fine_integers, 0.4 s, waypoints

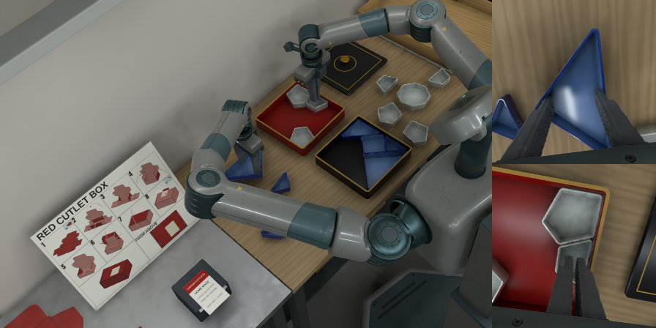R 709 -44 940, 0 0 -100, 22 -98 0, 5. L 629 284 925, 0 0 -100, 99 16 0, 60. Base. Camera -387 722 2419, 55 -23 -80, -56 -81 -15
70928,-4390,93988,-31222,-3448,-75,513,62910,28379,92501,-20324,-23929,51,5952,0,0,0

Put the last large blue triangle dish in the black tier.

68121,-12166,97975,-29471,-10931,-85,757,58424,22608,97816,-15668,-27242,-31,6274,3,-16,-5
